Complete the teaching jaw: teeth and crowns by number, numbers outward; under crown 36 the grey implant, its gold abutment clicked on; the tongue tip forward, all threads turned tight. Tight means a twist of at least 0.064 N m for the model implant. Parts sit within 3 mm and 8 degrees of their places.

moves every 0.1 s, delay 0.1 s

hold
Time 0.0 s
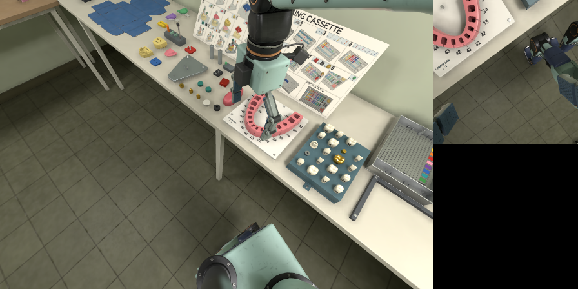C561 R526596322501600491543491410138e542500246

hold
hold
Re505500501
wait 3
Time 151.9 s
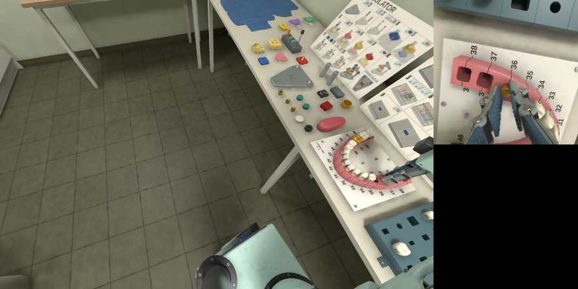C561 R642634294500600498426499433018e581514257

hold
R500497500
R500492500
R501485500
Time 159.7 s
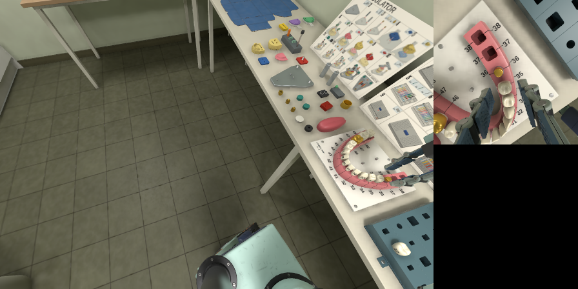C561 R638624292500600500482500402041e577508248

R548498471500539500500
R553501468500543500500
R554504467500545500500
R552507468500543500500
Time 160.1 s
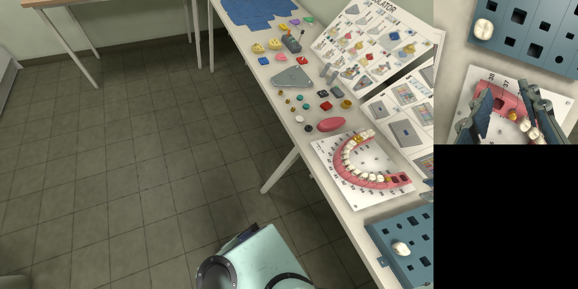C561 R658623280500600500431500427041e584512249

R546511472499538499500
R532514480499527499500
R518513489500515499500
R508507496500506499500
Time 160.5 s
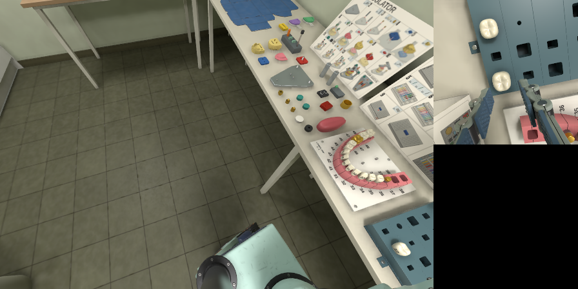C561 R675628269499600499405499469041e596521252

R502502499
hold
hold
hold
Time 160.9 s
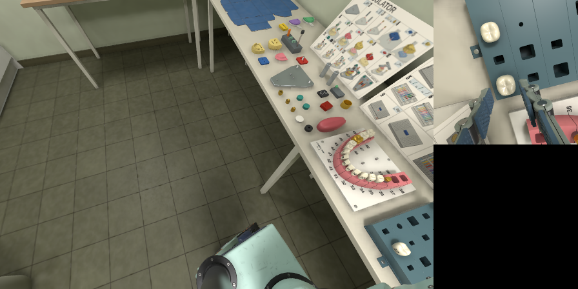C561 R676629269500600499404500472041e598523252

R500511500
R500521500
R500522500501500500500
R500516500
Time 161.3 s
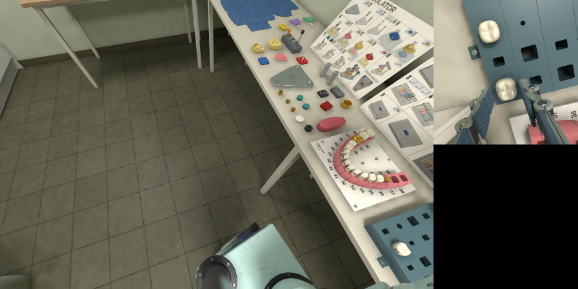C561 R676635269500600499404500471041e599524253

R500510500
R500505501500500500482
hold
R500500500
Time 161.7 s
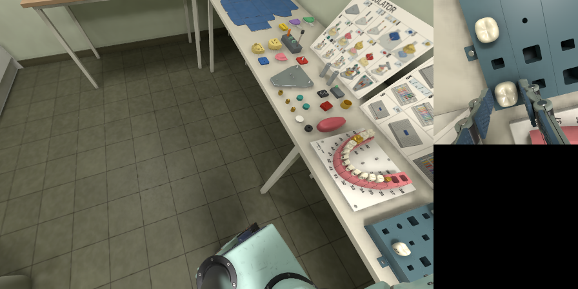C561 R676638269500600500404500472039e601526253

hold
hold
hold
R500501500500500500492
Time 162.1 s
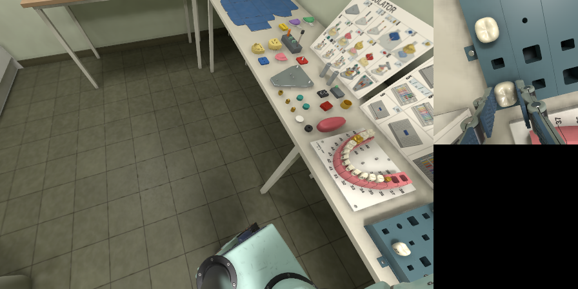C561 R676638269500600500404500472030e601526254

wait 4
R500496500
R500490500
R500483500
R499479501500499500500
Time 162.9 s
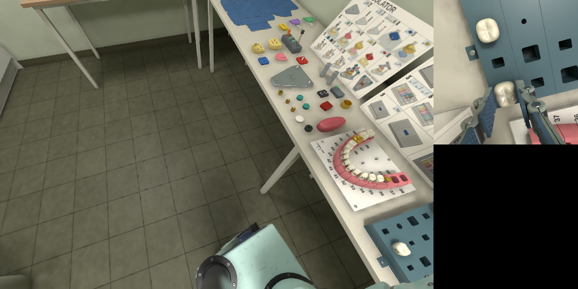C561 R676636269500600500404500472030e600525253

R494475504500494500500
R487472509500486500500
R474478519499472500500
R464488527499460500500
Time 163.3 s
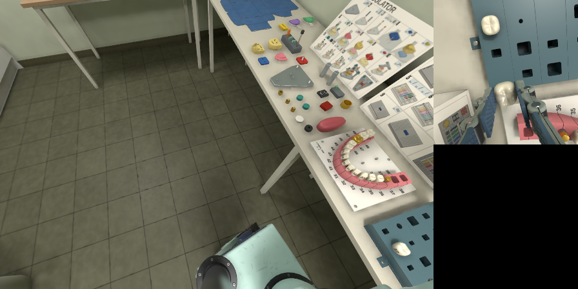C561 R672625272501600500410501457030e595520251

R458497532499453500500
R456501532500452501500
R457505531500452501500
R460508529500455501500
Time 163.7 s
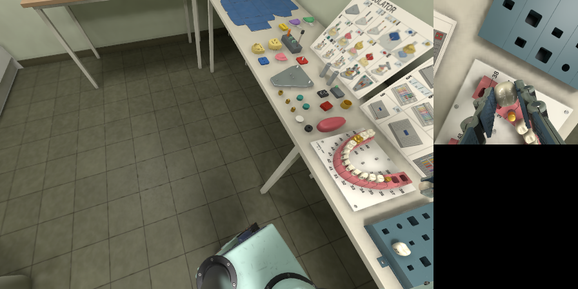C561 R654624285501600499458500409030e586513250

R470510522500466501500
R481511514500479500500
R492507506501491500500
hold
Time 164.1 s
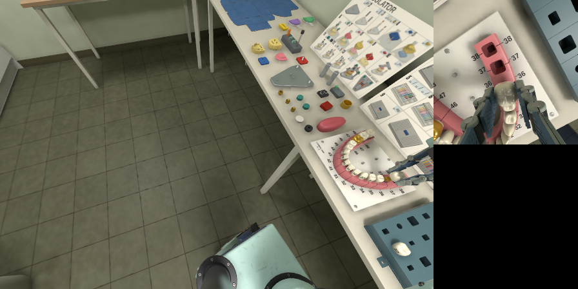C561 R643628293501600499501499400030e582511250

R500500500500500501500
hold
hold
R500504500
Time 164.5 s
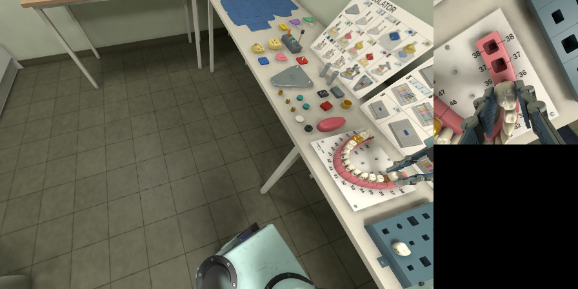C561 R643628294500600499502499400030e582511250

R500509500500500499500
R500511500
R500511500
R500509500
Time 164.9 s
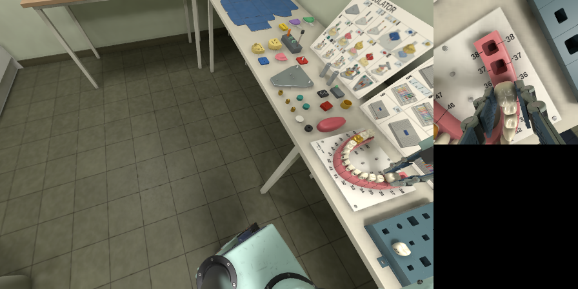C561 R643632294501600499502499400030e583512251

R500507500
R500504500
hold
hold
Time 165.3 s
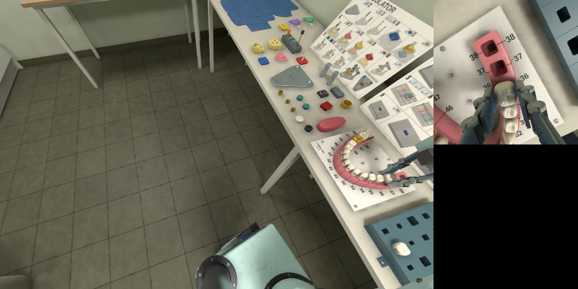C561 R643633294501600500502500400030e584513252

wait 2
R500502500
hold
R499502499
R499501500
R499502501
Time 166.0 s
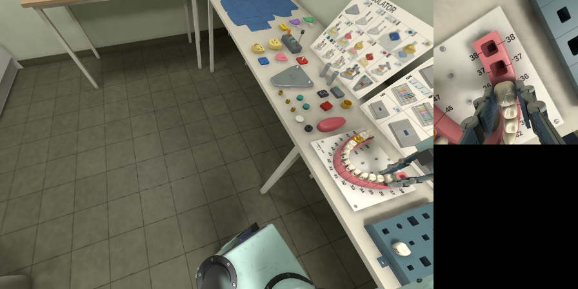C561 R643634294501600500502500400030e584513252

hold
R501500500
hold
R501501499
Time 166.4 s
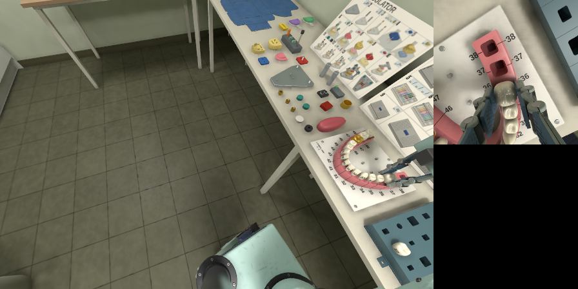C561 R643634294501600499502499400030e584513252

R500502500
R500502500
R500502500
R500502500
